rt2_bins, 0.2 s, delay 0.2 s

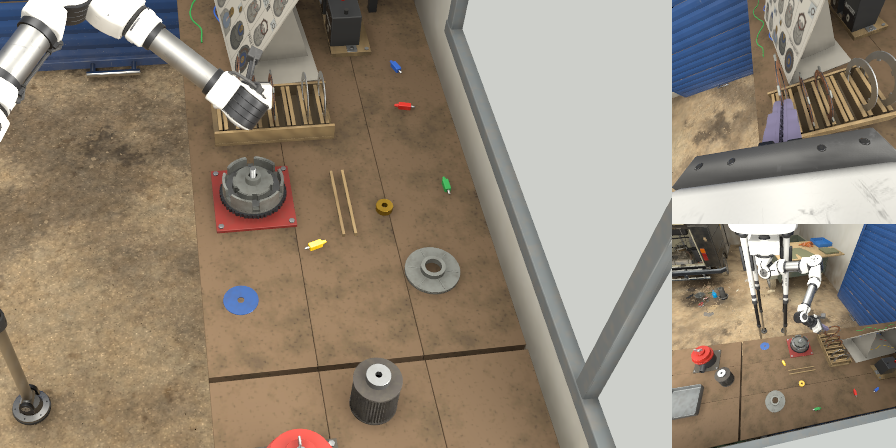R 670 393 956, -10 83 -55, 99 8 -6, 2. Base. Camera 758 -1023 2274, 6 63 -78, 100 -2 6

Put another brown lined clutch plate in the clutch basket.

0 130 107 132 133 167 95 254 128 128 128
